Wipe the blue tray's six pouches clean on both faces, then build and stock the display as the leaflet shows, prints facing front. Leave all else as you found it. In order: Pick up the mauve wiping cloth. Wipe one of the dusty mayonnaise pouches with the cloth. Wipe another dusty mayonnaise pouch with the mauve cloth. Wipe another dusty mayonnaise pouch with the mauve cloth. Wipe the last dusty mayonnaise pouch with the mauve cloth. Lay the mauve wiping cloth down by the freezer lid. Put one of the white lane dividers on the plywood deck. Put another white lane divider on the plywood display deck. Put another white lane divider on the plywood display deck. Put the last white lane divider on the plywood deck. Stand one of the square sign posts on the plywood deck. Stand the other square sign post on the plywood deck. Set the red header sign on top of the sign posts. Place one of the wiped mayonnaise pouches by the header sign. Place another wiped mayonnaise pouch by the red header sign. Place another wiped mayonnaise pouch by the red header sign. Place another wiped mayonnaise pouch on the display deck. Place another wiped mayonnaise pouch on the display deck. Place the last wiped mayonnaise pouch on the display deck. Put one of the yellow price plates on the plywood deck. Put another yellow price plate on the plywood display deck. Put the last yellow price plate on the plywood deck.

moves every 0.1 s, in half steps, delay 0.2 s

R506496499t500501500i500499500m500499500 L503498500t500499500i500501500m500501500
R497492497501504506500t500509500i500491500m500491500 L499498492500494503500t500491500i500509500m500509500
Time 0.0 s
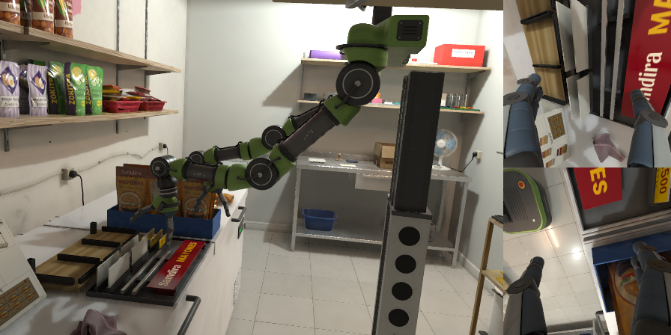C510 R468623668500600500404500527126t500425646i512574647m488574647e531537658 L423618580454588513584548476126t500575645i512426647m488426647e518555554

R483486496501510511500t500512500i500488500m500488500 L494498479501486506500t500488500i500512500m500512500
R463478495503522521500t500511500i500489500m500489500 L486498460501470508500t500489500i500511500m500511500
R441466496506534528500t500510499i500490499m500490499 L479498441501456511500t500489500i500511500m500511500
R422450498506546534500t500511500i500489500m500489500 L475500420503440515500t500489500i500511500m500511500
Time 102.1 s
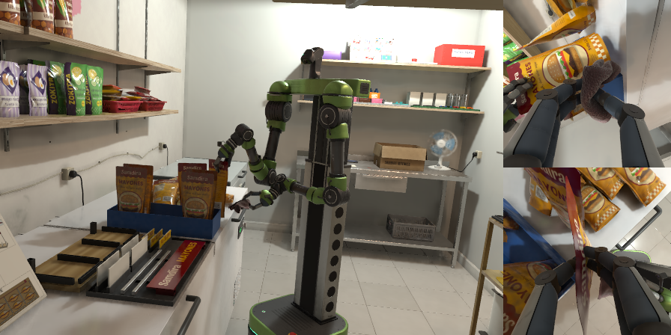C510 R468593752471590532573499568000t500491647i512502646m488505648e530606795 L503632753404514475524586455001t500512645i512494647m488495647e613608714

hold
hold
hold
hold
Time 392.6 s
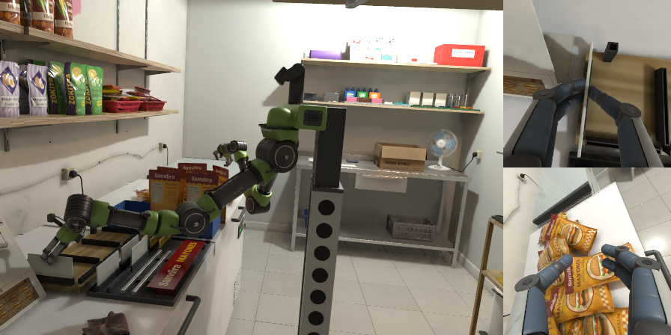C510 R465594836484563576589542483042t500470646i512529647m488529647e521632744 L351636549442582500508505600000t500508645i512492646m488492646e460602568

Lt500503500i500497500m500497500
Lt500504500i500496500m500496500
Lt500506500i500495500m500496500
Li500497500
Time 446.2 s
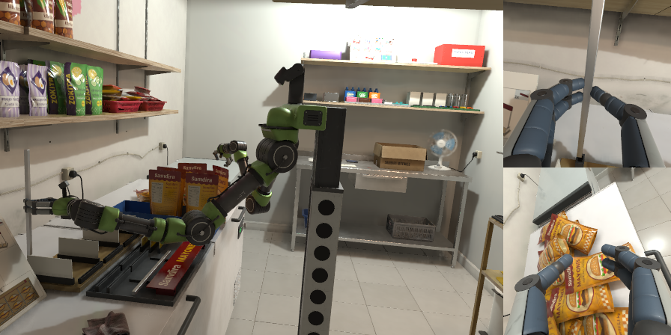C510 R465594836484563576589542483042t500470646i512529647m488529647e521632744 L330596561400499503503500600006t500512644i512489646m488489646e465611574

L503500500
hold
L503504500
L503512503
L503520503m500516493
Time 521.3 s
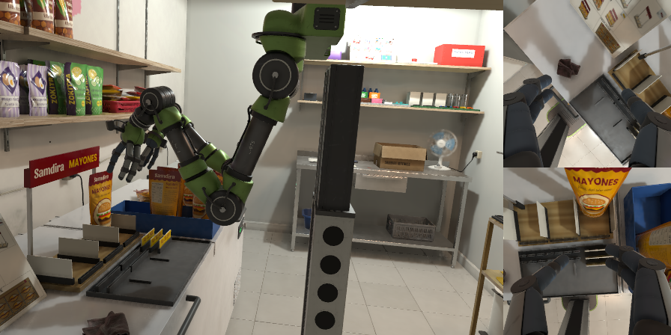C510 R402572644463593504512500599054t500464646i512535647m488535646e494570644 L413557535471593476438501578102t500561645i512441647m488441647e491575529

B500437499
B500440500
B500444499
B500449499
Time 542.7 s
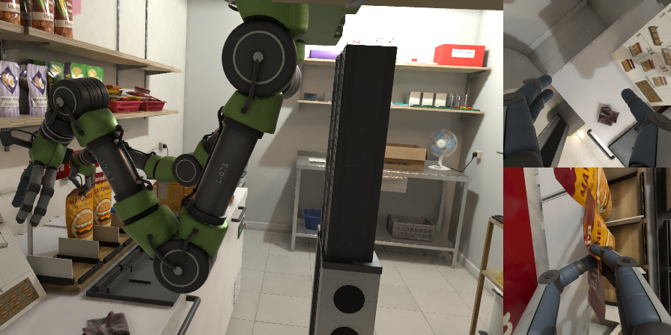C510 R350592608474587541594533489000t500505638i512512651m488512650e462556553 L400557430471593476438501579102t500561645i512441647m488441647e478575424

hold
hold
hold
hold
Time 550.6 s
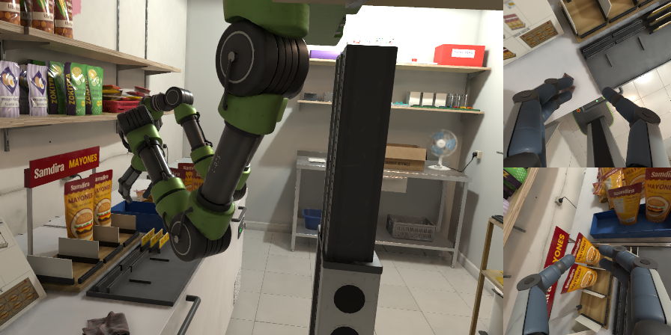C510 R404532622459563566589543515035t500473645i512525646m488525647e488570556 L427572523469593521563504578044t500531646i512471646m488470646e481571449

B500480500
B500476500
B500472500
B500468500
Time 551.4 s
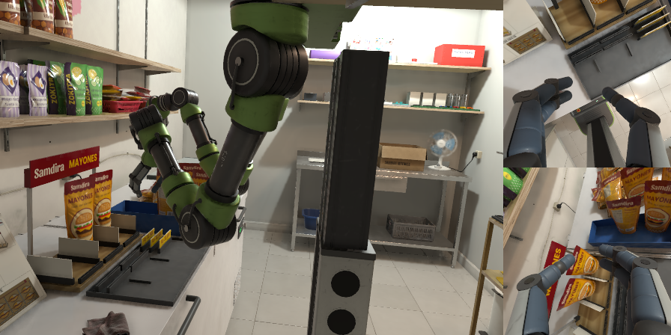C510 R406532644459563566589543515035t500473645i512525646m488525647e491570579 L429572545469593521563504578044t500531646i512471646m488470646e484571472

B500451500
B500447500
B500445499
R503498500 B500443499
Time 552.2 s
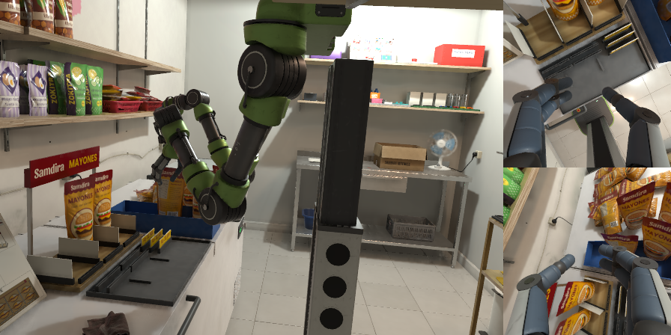C510 R412532689459563566589543515035t500473645i512525646m488525647e496570626 L435572590469593521563504578044t500531646i512471646m488470646e489571519

B501436500
B500435500
B500435500
B500435500
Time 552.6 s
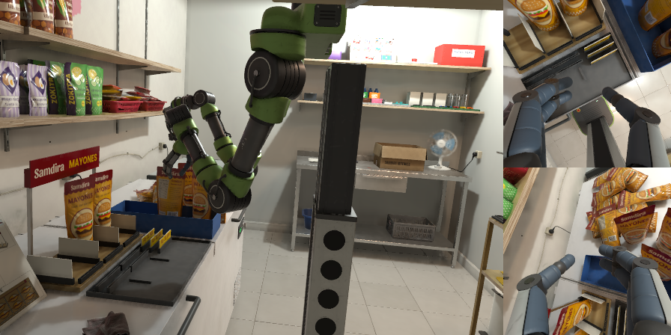C510 R416532717459563566589543515035t500473645i512525646m488525647e500570653 L438572618469593521563504577044t500531646i512471646m488470646e493571547

B500436499
B500436499
B500437500
B500439500
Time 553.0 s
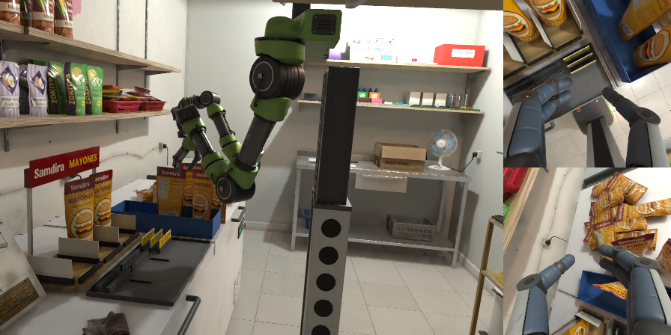C510 R420532749459563566589543515035t500473645i512525646m488525647e503570681 L442572650469593521563504577044t500531646i512471646m488470646e496571574

B500441500
B500442500
B500444500
B500447500
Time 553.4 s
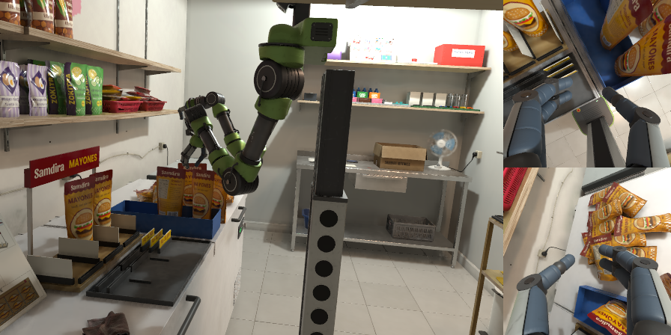C510 R423532772459563566589543515035t500473645i512525646m488525647e506570707 L445572673469593521563504577044t500531646i512471646m488470646e499571600

B500450500
B500453500
B500457500
B500460500
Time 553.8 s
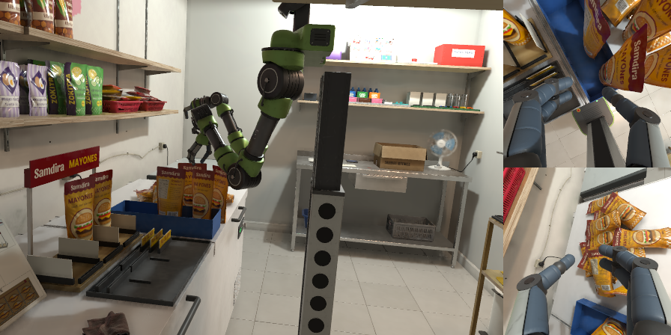C510 R425532794459563566589543515035t500473645i512525646m488525647e509570729 L448572695469593521563504577044t500531646i512471646m488470646e502571622

B500463500
B500467500
B500472499
B500476499
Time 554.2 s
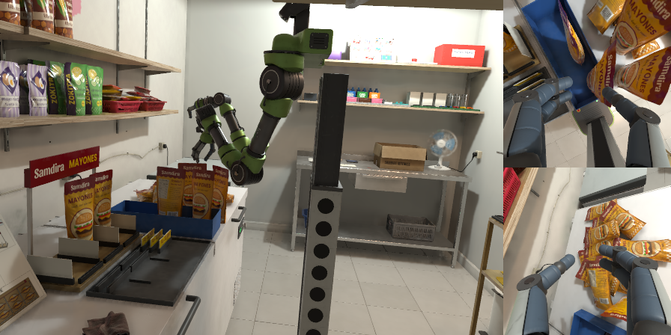C510 R428532811459563566589543515035t500473645i512525646m488525647e511570745 L450572712469593521563504577044t500531646i512471646m488470646e504571638

B500480500
B500484501
B500488500
B500493500
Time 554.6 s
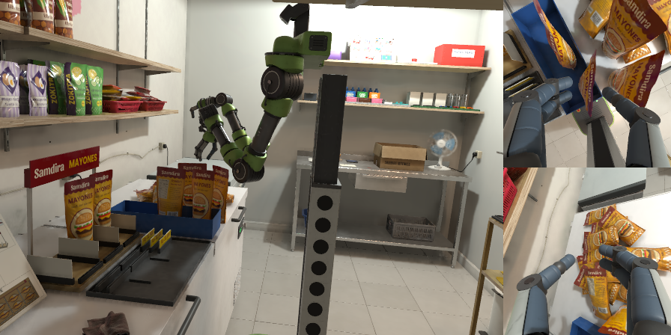C510 R429532821459563566589543515035t500473645i512525646m488525647e512570754 L451572722469593521563504577044t500531646i512471646m488470646e505571647

hold
hold
L502502494500500500500t500499500m500501500
L501522496496500499500t500497500i500501500
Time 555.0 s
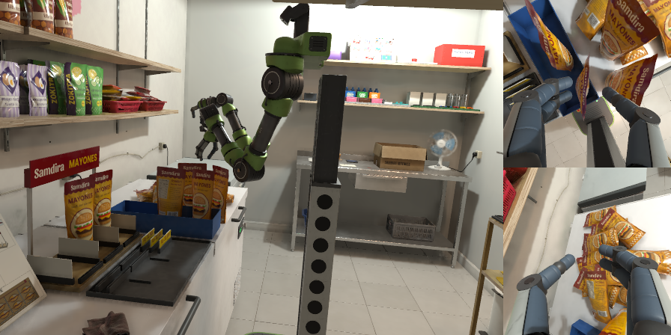C510 R429532824459563566589543515035t500473645i512525646m488525647e513570756 L452572725469593521563504577044t500531646i512471646m488470646e506571649

L501548498491500498500t500494498i500504499m500504499
L500572500487500497500t500498500i500501500m500501500
L501584496487500497500t500493498i500505499m500506499
L500588490t500499501i500502501m500502501
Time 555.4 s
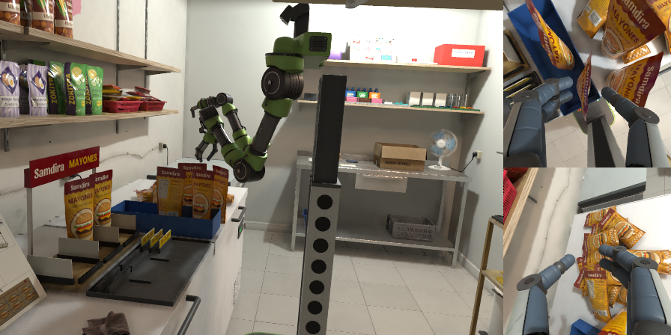C510 R429532823459563566589543515035t500473645i512525646m488525647e513570756 L451577724470594518563505577038t500527645i512472646m488472646e507572648

L503586487t500497501i500503501m500504501
L501576486t500498500i500501500m500502500
L502568488500500500500t500489497i500508498m500508498
L502556491t500498499i500502499m500503499
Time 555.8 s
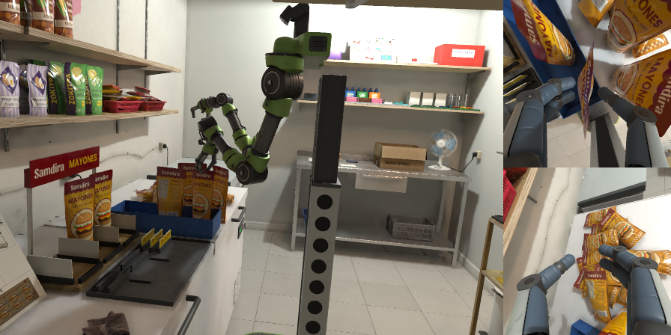C510 R429532824459563566589543515035t500473645i512525646m488525647e513570756 L451591723471595513563508577032t500525645i512475647m488475647e510574644

L502548494t500495499i500505499m500505499
L502532494t500506502i500498501m500497501
hold
hold
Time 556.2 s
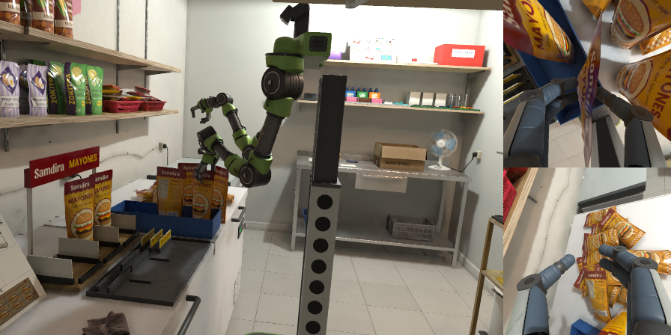C510 R429532823459563566589543515035t500473645i512525646m488525647e513570756 L451601722471595513563509577022t500519644i512480645m488480645e513575642

Lt500497501i500502501m500503501
Li500504500
Lt500495500i500504500m500505500
Lt500494500i500505500m500506500
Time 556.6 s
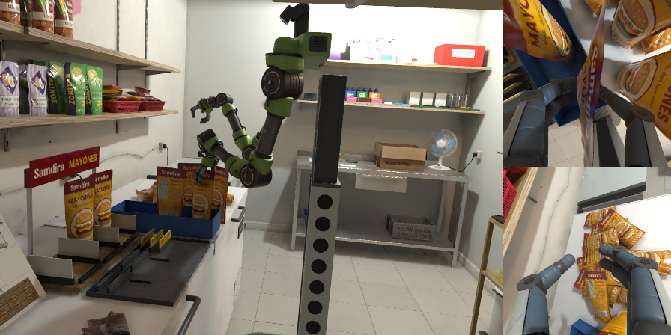C510 R429532823459563566589543515035t500473645i512525646m488525647e513570756 L451602722471595513563508577027t500522646i512478646m488479647e513575641

Lt500494500m500506500
Lt500495500i500504500m500505500
Lt500494500i500505500m500506500
Lt500494500i500505500m500506500
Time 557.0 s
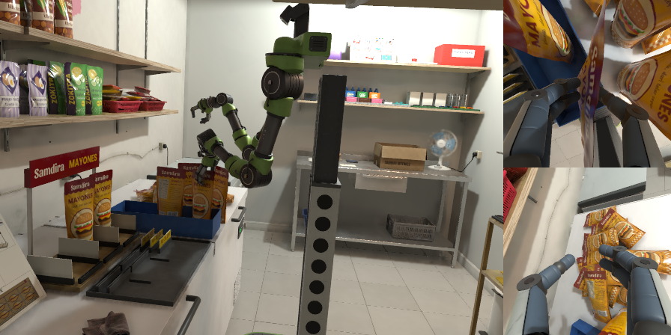C510 R429532824459563566589543515035t500473645i512525646m488525647e513570756 L451602722471595513563508577014t500515646i512483646m488485647e513575641

Lt500494499i500505500m500506499
Lt500494499i500505500m500507499
Lt500494499i500505500m500507499
Lt500494499i500505500m500507499
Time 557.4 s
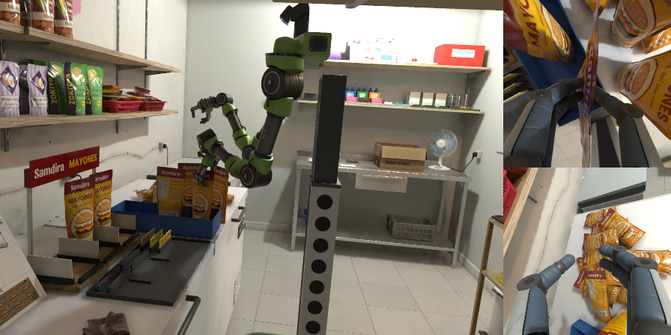C510 R429532823459563566589543515035t500473645i512525646m488525647e513570756 L451602722471595513563508577005t500511646i512488647m488489647e513575641

Lt500498499i500506500m500507499
Li500506500m500508499
Li500507499
Li500505499m500505498
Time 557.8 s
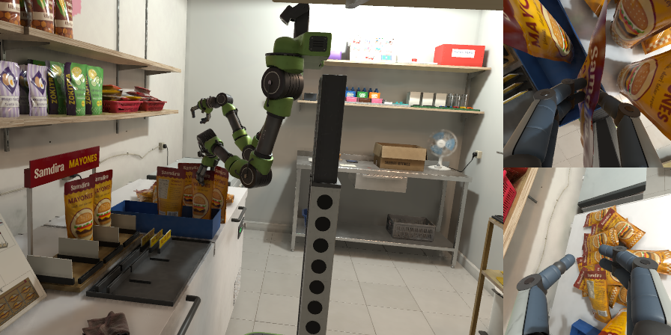C510 R429532823459563566589543515035t500473645i512525646m488525647e513570756 L451602722471595513563508577000t500510647i512492648m488492648e513575641

Lt500488495i500508496m500509495
Lt500481491i500513493m500514492
Lt500476487i500517490m500518490
Lt500478488i500516491
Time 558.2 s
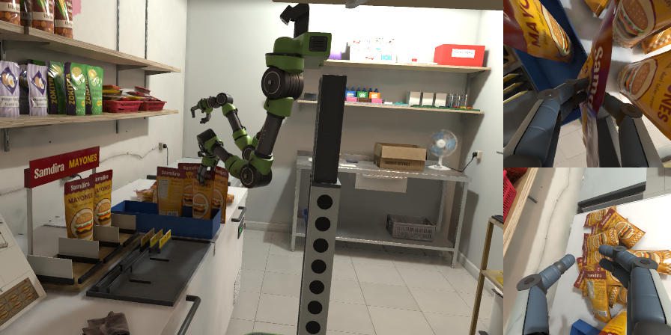C510 R429532823459563566589543515035t500473645i512525646m488525647e513570756 L451602722471595513563508577000t500509646i512495647m488495647e513575641

Li500516492
hold
hold
hold
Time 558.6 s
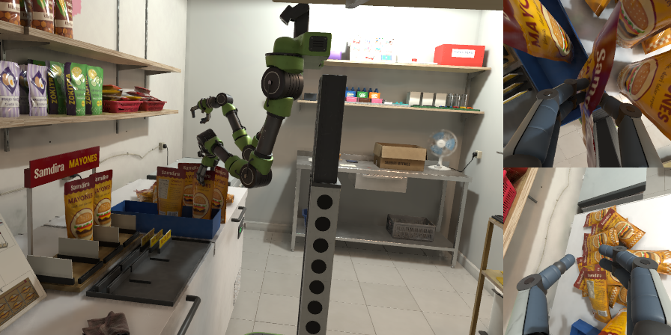C510 R429532823459563566589543515035t500473645i512525646m488525647e513570756 L451602722471595513563508577000t500508645i512495647m488495647e513575641

L501498498m500517492
L502498501
L502500501
hold
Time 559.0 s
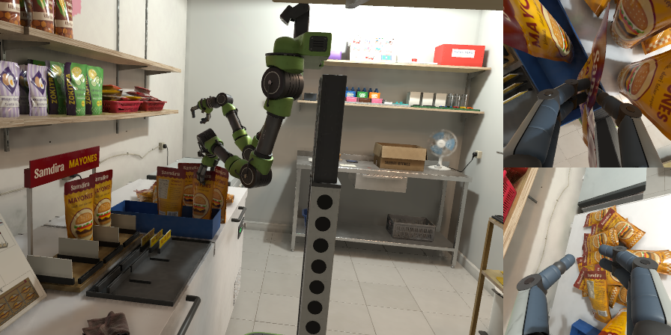C510 R429532823459563566589543515035t500473645i512525646m488525647e513570756 L451602722471595513563508577000t500509646i512497646m488496647e513575641

hold
hold
L503496490502500501500
L504492483506500502500
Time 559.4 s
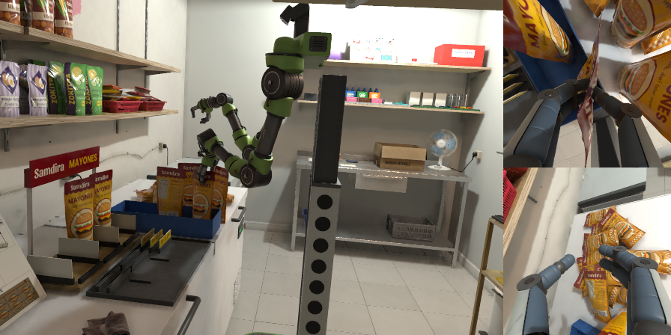C510 R429532823459563566589543515035t500473645i512525646m488525647e513570756 L451602722471595513563508577000t500509646i512497646m488496646e513575642

L504484473510500503500
L505476465513500503500
L505460460512500505500
L506446458510500503500
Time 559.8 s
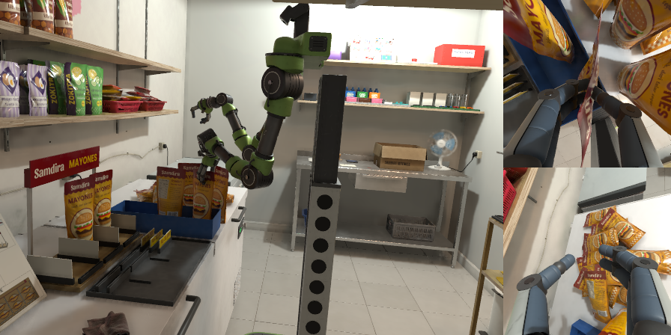C510 R429532824459563566589543515035t500473645i512525646m488525647e513570756 L452600719470594517563506577000t500510646i512498646m488496646e515576638

L504424457507498504500
L503406456
L503386453503494503500
L501382452503492503500
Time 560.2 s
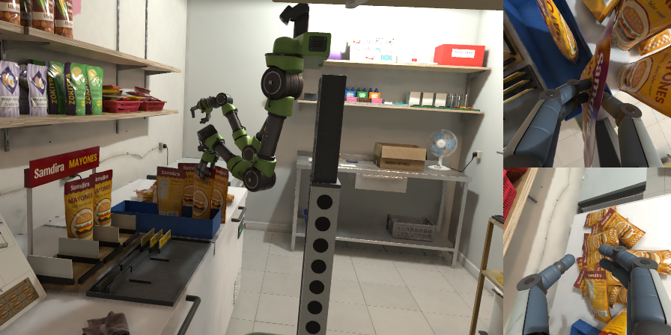C510 R429532823459563566589543515035t500473645i512525646m488525647e513570756 L452591712469593521563503578000t500511647i512499646m488496646e516577635

L500388453503492505500t500476487
L498404455502492504500
L498426465502494504500
L500446474
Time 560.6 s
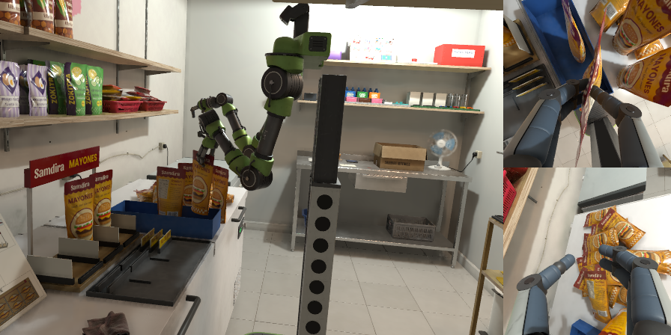C510 R429532824459563566589543515035t500473645i512525646m488525647e513570756 L451573705466592521559504581000t500510646i512496647m488495647e512576637

L501468486502498501500
Lt500480489
Li500518490
hold
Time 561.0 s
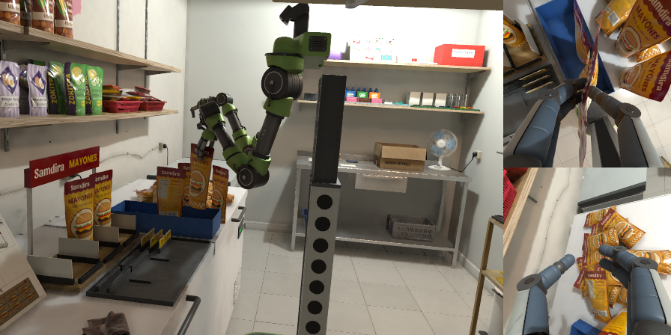C510 R429532823459563566589543515035t500473645i512525646m488525647e513570756 L451568702465591521558504582000t500506644i512493649m488492649e510575638

Lt500482491
Lm500521489
hold
Li500521489
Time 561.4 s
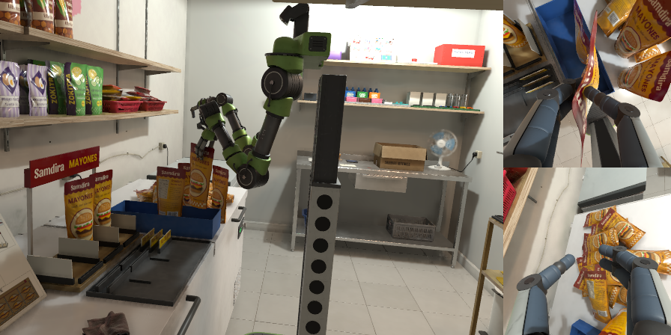C510 R429532824459563566589543515035t500473645i512525646m488525647e513570756 L451568702465591521558504582000t500503643i512491649m488491649e510575638

hold
Lt500486493
hold
hold
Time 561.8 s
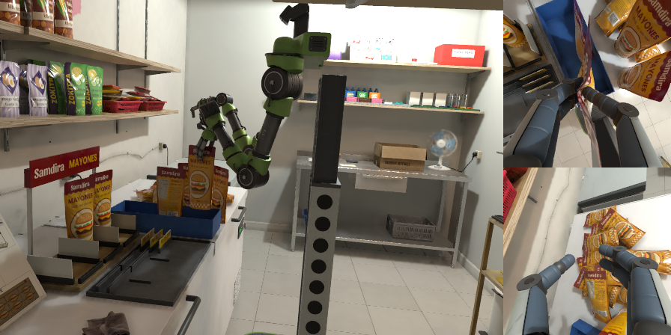C510 R429532823459563566589543515035t500473645i512525646m488525647e513570756 L451568702465591521558503582000t500500641i512490650m488490650e510575638

hold
Lt500491496
Lm500525487
Lt500494498
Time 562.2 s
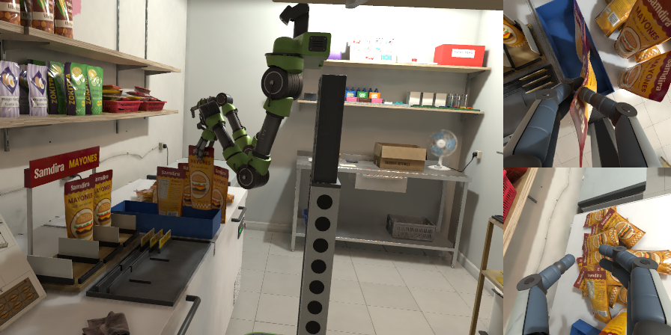C510 R429532824459563566589543515035t500473645i512525646m488525647e513570756 L451568702465591521558503582000t500495638i512488650m488488651e510575638

Lt500497500
Lt500496500
hold
hold
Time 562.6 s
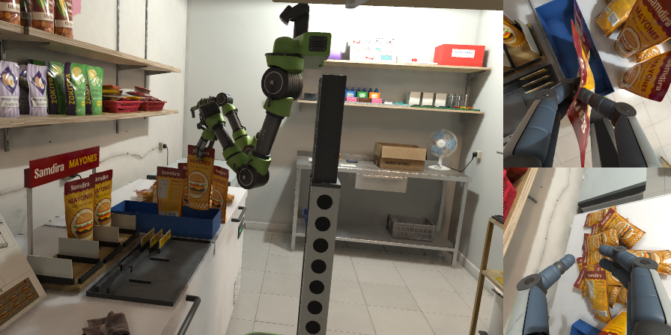C510 R429532823459563566589543515035t500473645i512525646m488525647e513570756 L451568702465591521558503582000t500494637i512488650m488488651e510575638

hold
hold
hold
Lt500494498
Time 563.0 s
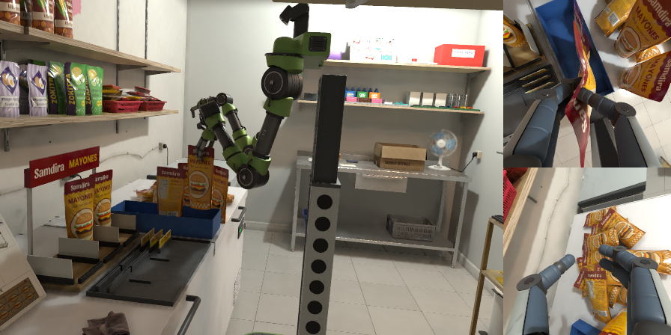C510 R429532824459563566589543515035t500473645i512525646m488525647e513570756 L451568702465591521558503582000t500495638i512488650m488489651e510575638

hold
hold
hold
hold
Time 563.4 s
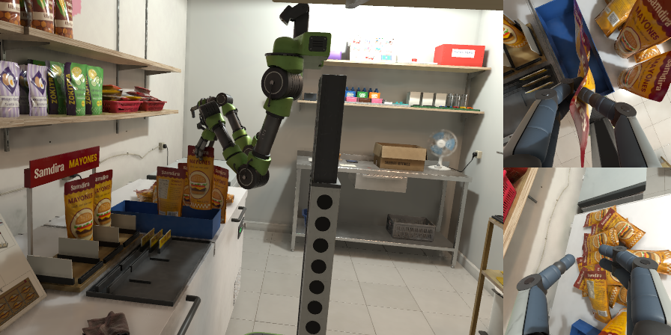C510 R429532823459563566589543515035t500473645i512525646m488525647e513570756 L451568702465591521558503582000t500496639i512488650m488489651e510575638

hold
hold
hold
hold
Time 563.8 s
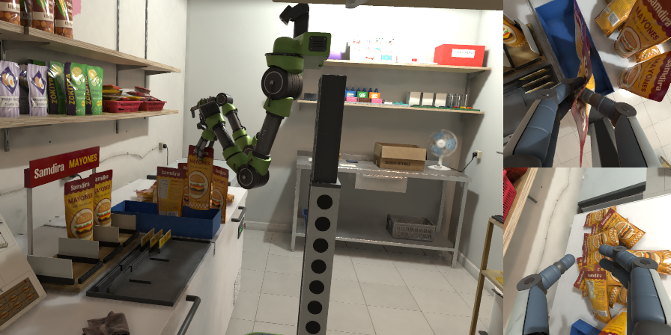C510 R429532824459563566589543515035t500473645i512525646m488525647e513570756 L451568702465591521558503582000t500496639i512488650m488488651e510575638

hold
Lt500491496
Lt500490495
hold
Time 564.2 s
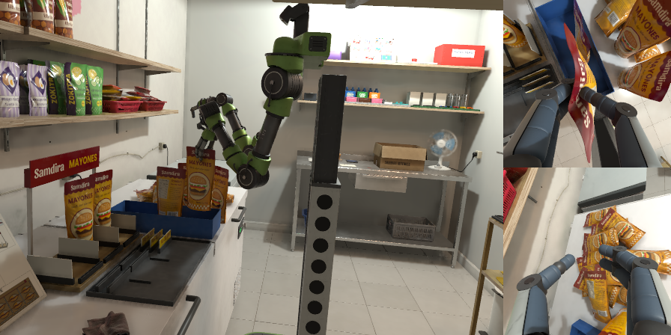C510 R429532823459563566589543515035t500473645i512525646m488525647e513570756 L451568702465591521558503582000t500499641i512489650m488489650e510575638

Lt500487493i500523488
hold
Lt500484491
hold
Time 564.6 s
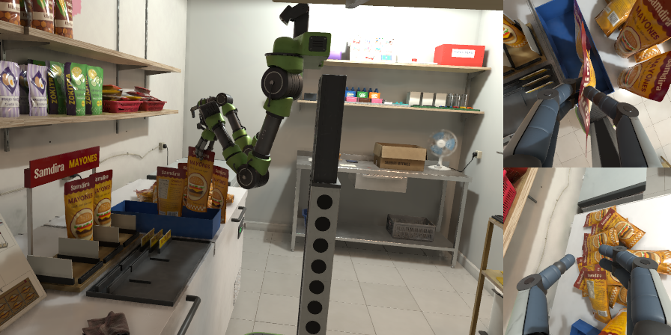C510 R429532824459563566589543515035t500473645i512525646m488525647e513570756 L451568702465591521558504582000t500504644i512491650m488491649e510575638

hold
hold
L504496495502498501500
L504514495500496500500
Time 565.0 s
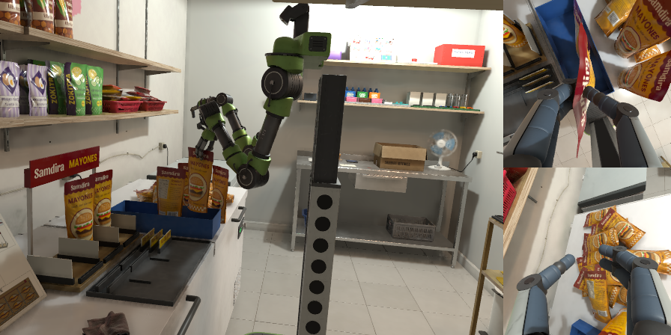C510 R429532823459563566589543515035t500473645i512525646m488525647e513570756 L451568702465591521558503582000t500502643i512491650m488491649e510575638

L505536497501490498500
L505564497503486497500
L505584497504482495500
L507588495502482494500
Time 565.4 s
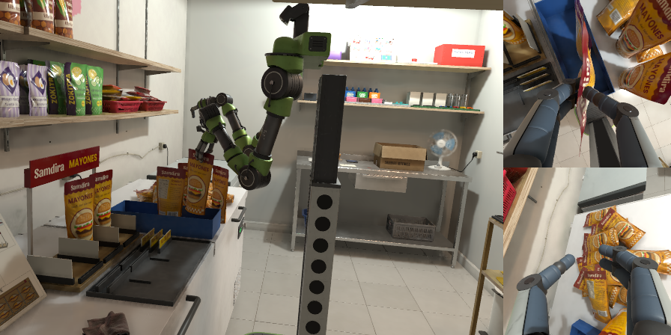C510 R429532824459563566589542515035t500473645i512525646m488525647e513570756 L451574702466592519554502584000t500501642i512490650m488491649e514577635

L507582495501484496500
L505564497501490498500
L505546497t500488494
L503522497
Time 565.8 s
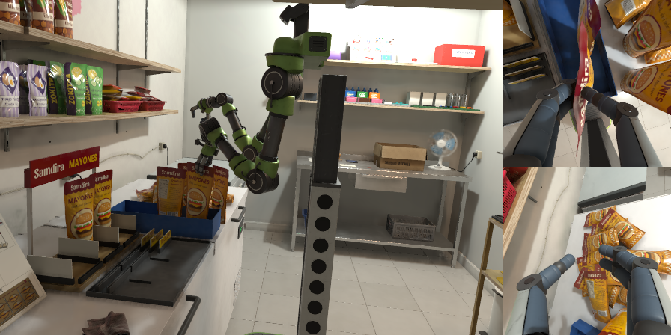C510 R429532823459563566589543515035t500473645i512525646m488525647e513570756 L451589702467593517546500589000t500500641i512490650m488490649e521578630

L503506497
hold
hold
hold
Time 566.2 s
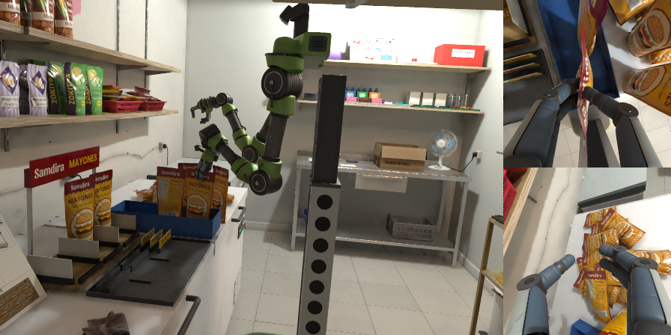C510 R429532824459563566589543515035t500473645i512525646m488525647e513570756 L451592702467593517545500589000t500501642i512490650m488491649e523579629

hold
hold
L503498497t500488494i500521489m500522489
Lt500497497i500512492m500511492
